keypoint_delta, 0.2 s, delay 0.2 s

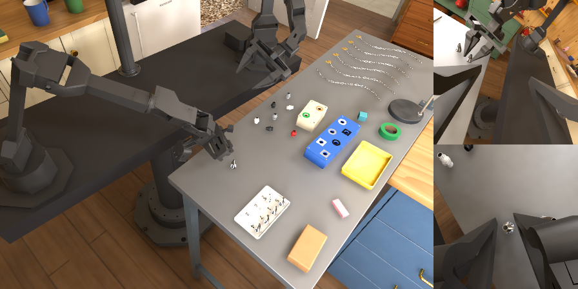R 49 697 574, 52 83 22, 38 0 -92, 24. L 100 555 717, -74 42 -52, -66 -33 68, 66. Camera 1582, 2 77 64, 100 -2 0

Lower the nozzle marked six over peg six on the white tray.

R500500500504500493497500508 L500500500500500500500500500
